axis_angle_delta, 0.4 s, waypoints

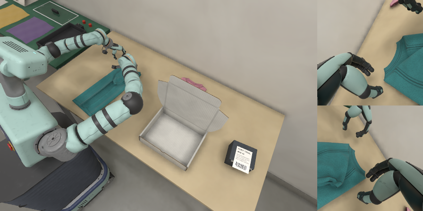R 645 -21 899, -1 0 -100, 86 51 -1, 36, tips 13 15 104, 18 63 105, 3 64 105. L 689 160 879, -1 0 -100, -95 32 1, 36, tips 13 -15 104, 18 -64 105, 4 -64 105. Base. Camera 160 -648 1745, 42 35 -84, 69 -72 5

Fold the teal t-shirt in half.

right position: 6.6 2.7 -4.1; rotation: 0.01 -0.07 -1.00 9.4; gripper: 3.6; thumb: 0.0 0.0 0.0; middle: 0.0 0.0 0.0
left position: 1.8 -1.0 -3.1; rotation: 0.00 -0.06 1.00 7.2; gripper: 3.6; thumb: 0.0 0.0 0.0; index: 0.0 0.0 0.0; middle: 0.0 0.0 0.0
